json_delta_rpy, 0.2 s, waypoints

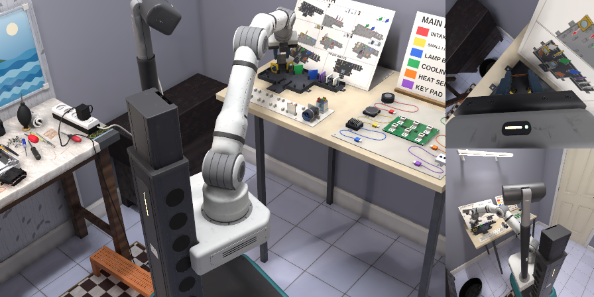R 633 458 861, 23 39 -89, 86 -51 0, 35. Base. Camera -692 -1308 1968, 41 71 -57, 84 -54 -7

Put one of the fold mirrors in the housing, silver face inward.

{"arm": {"position": {"x": 0.0, "y": 0.0, "z": -10.0}, "grip": 0.27}, "base": {"forward": 0.0, "left": 0.0, "turn_left": -0.1}}
